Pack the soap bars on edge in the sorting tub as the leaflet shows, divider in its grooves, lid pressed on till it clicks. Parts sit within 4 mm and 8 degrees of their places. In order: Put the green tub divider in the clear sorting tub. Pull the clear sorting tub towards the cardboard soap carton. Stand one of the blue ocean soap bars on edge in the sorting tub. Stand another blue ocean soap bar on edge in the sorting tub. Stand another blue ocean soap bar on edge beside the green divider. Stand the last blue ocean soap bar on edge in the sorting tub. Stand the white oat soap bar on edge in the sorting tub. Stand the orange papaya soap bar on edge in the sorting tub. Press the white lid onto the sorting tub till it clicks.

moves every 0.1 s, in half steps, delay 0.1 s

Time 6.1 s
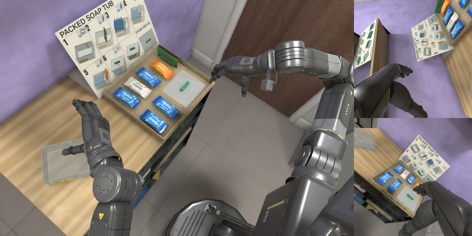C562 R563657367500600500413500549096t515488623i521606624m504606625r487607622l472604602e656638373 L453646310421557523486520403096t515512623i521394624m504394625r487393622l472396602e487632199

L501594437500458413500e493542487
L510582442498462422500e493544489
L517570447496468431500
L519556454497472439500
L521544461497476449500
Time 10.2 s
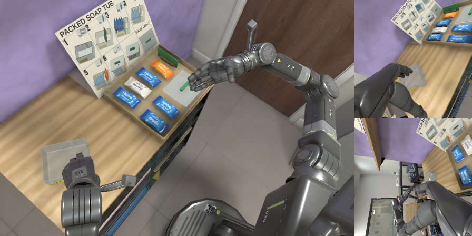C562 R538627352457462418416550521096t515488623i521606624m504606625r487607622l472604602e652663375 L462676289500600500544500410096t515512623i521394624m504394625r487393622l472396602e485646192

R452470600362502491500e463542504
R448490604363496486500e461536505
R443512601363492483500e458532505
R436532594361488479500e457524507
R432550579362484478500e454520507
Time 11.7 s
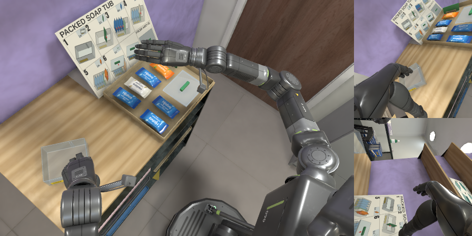C562 R495658389427553543432445452096t515488623i521606624m504606625r487607622l472604602e621667380 L462676289500600500544500410096t515512623i521394624m504394625r487393622l472396602e485646192

R521550486447508445500e473456505
R529544492458510447500e479458504
R537536499468510450500e483464502
R540526501475508455500e484470500
R542518502481508460500e487470500
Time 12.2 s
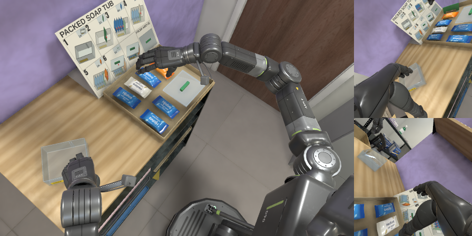C562 R501672385463592515408466478096t515488623i521606624m504606625r487607622l472604602e615657382 L462676289500600500544500410096t515512623i521394624m504394625r487393622l472396602e485646192

R540514504484508465500e487472500
R538508504489508469500e490474500
R533504503490506474500e493478499
R528502500492504478500e493482499
R523500500494504482500
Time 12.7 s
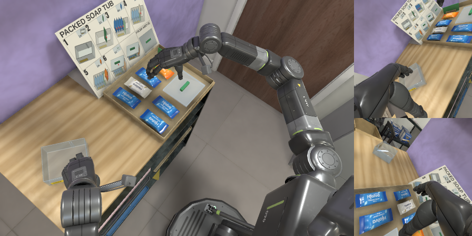C562 R511676386491600503401491487096t515488623i521606624m504606625r487607622l472604602e613651382 L462676289500600500544500410096t515512623i521394624m504394625r487393622l472396602e485646192

R517498498494504488500
R511496499498502493500
hold
hold
hold
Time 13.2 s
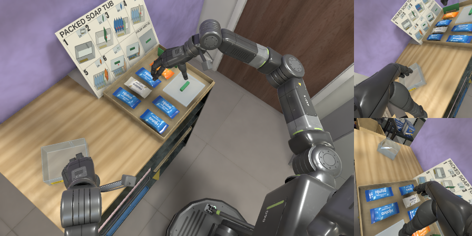C562 R515676386500600500401500490096t515488623i521606624m504606625r487607622l472604602e613650382 L462676289500600500544500410096t515512623i521394624m504394625r487393622l472396602e485646192

hold
R500498497
R501496496
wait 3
B501499500
B508496503
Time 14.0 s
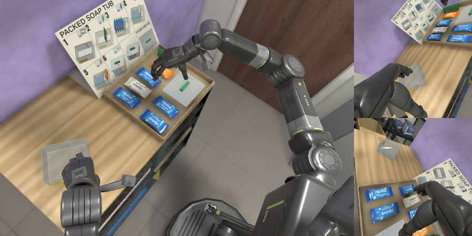C562 R515676385500600500401500490096t515488623i521606624m504606625r487607622l472604602e613649382 L462676289500600500544500410096t515512623i521394624m504394625r487393622l472396602e485646192

B521490507
B535483512
B545478515
B552474517
B552474517
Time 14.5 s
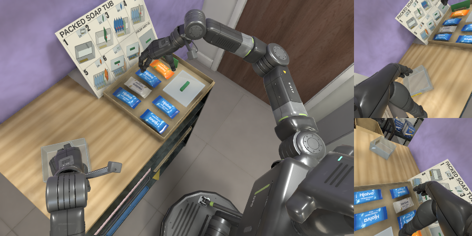C562 R503675394500600500401500487096t515488623i521606624m504606625r487607622l472604602e600650393 L453676296500600500546500411096t515512623i521394624m504394625r487393622l472396602e479646200

B548476516
B539481513
R507490490 B527487509
B514494505
hold
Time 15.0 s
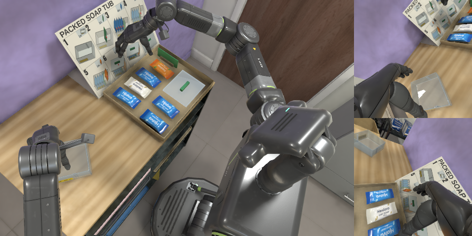C562 R481677410500600500402500481096t515488623i521606624m504606625r487607622l472604602e579649414 L435676310500600499551499414096t515512623i521394624m504394625r487393622l472396602e467646214

hold
hold
hold
hold
hold
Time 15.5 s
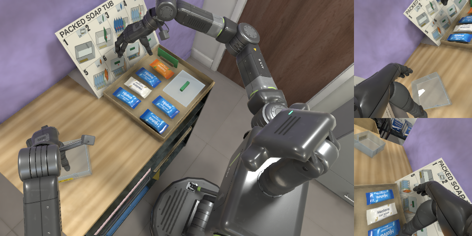C562 R480676410500600500402500481096t515488623i521606624m504606625r487607622l472604602e578649414 L435676309500600500551500414096t515512623i521394624m504394625r487393622l472396602e467646215

hold
hold
hold
hold
hold
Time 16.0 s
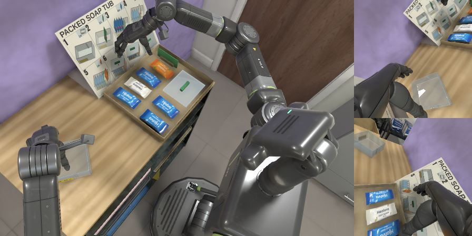C562 R480676410500600500402500481096t515488623i521606624m504606625r487607622l472604602e578649414 L435676310500600500551500414096t515512623i521394624m504394625r487393622l472396602e467646215

hold
Ri501500500r500495501
Rm501500500r500472499l501485506
Ri502500500m502500500r501440477l505454502
Rr502440452l507436478
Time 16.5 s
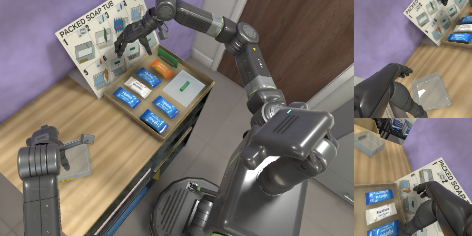C562 R480676410500600500402500481096t515488623i522606624m504606625r487590622l472596606e578649414 L435676310500600500551500414096t515512623i521394624m504394625r487393622l472396602e467646215

Rr504464447l506451454
Rr503491465l504479458
Ri501500500r500500487l501498479
Rl500502494
Rl500501497
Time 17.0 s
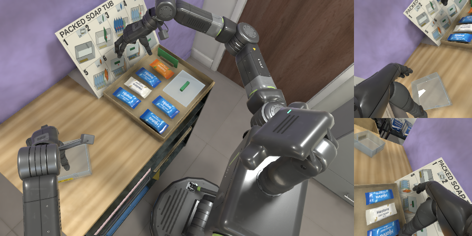C562 R480676410500600500402500481096t515488623i524605624m506606625r490540567l478539563e578649414 L435676310500600500551500414096t515512623i521394624m504394625r487393622l472396602e467646215

Rl500501497 Li501500500r500505501
Lm501500500r500528499l501515506
Rl501500499 Li502500500m502500500r501560478l505546502
Lr502560452l507564478
Lr504536447l506549454
Ll503521458
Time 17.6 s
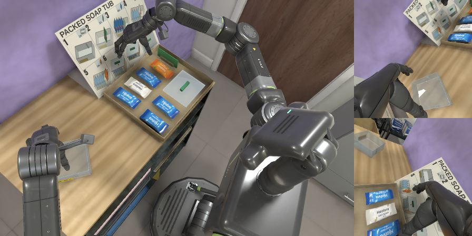C562 R480676410500600500402500481096t515488623i524605624m506606625r490540567l479539560e578649414 L435676310500600500551500414096t515512623i523394624m506394625r490458590l477453596e467646215

Li501500500l500500478
Ll500499493
R504498501500498500500t500504501i500492501m500496500 L501500496t500496501i500507501m500504500r500500499l501500496
R515504511500492500500t500510501i500487501m500490500 L501504493500502500500t500490501i500513501m500510500
R529512525500484500500t500511501i500486501m500488500 L500510489500504500500t500489501i500514501m500512500
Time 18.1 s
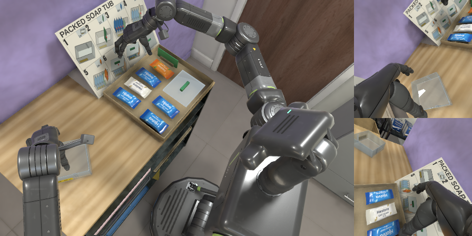C562 R480676410500600500402500480096t515490624i524601625m506604625r490540567l479539560e578649414 L435676309500600500551500414096t515510624i524399625m506396625r490460567l479461560e467646215

R547520541500472500500t500512500i500488500m500488500 L500518486500508500500t500488500i500512500m500512500
R558526552500464500500t500512500i500488500m500488500 L499526480500512500500t500488500i500511500m500512500
R566532562500460500500t500513500i500489500m500488500 L498536473500514500500t500487500i500511500m500512500
R567532563500460500500t500514500i500489500m500488500 L496542469501516499500t500486500i500511500m500512500
R567532563500458500500t500512500i500488500m500488500 L496546466501516499500t500488500i500512500m500512500
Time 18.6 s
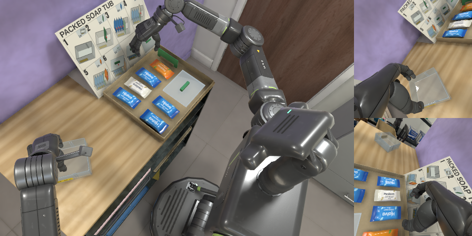C562 R491681420500600500409500459062t515507624i524582626m506587625r490540567l479539560e584653415 L434681306500600499545500411063t515493624i524417626m506413625r490460566l479461560e467649211

R569532564500458500500t500510500i500488500m500488500 L498548468503516500500t500490500i500512500m500512500
R567532563500458500500t500509500i500487500m500488500 L498548473501514501500t500491500i500507500m501512500
R567532563500458500500t500509500i500494500m500488500e489502498 L499548477500512500500t500491500i500506500m501505500
R563536559500460500500t500510500i500495500m500495500e481500496 L499542483500510500500t500497500m500505500
R555542552503464500500t500503500m500495500 L498538487t500497500m500503500
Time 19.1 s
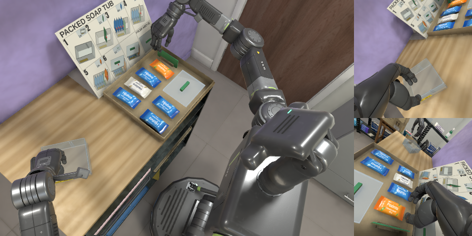C562 R508691438500600499430499429026t515524624i524565626m506567626r490540567l479539560e585655415 L433694299500600500533500406030t515476624i524432626m507430625r490460566l479461560e469656205

R541552535503474500500t500504500 L498534493t500499500i500502500m500502500
R525556520501484499500i500498499m500498499r500500499 L498526496t500493499i500504499m500503499r500500498l500499499
R512548508t500507499i499496499m500496499r500500498l500500498 L501518496t500498500i500500499m500501500r500500499l500499500
R503532500t499500500i499500500m501500500r500500499l500500499 L503510497i500499500
R500516497t500501500i500501500 Lr500500501l500500501
